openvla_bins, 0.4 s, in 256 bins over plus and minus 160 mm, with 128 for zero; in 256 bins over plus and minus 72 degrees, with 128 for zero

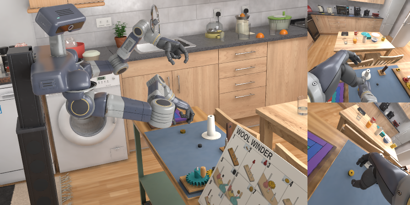R 132 90 1770, 7 94 35, 98 -13 16, 52, tips 15 13 124, 24 80 126, 7 81 125, -10 40 66, -21 39 59. L 117 -191 1700, 33 90 -30, -90 21 -37, 50, tips 15 -15 124, 24 -79 125, 6 -80 125, -10 -40 66, -22 -39 59. Base. Camera 782, -7 -93 -35

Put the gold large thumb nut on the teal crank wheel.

129 128 131 128 127 128 140 128 128 128 128 128 128 128 128 128 128 128 128 128 128 128 128 128 128 128 128 128 132 128 128 128 128 128 128 128 128 128 128 128 128 128 128 128 128 128 128
